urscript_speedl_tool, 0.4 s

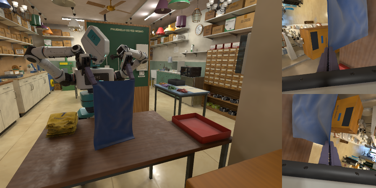R -253 125 745, 50 67 -54, 33 -73 -60, 3. L -55 110 853, 30 68 -67, -33 73 60, 3. Base. Camera 1306, 0 24 97, 100 0 0

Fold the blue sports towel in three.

speedl(in_tool([0.001, -0.108, -0.005, 0.21, 0.00, 0.03]), a=5) # right
rq_move(252) # right
speedl(in_tool([0.000, 0.108, -0.008, -0.23, -0.01, -0.01]), a=5) # left
rq_move(248) # left
set_base([0.000, 0.000, 0.000])
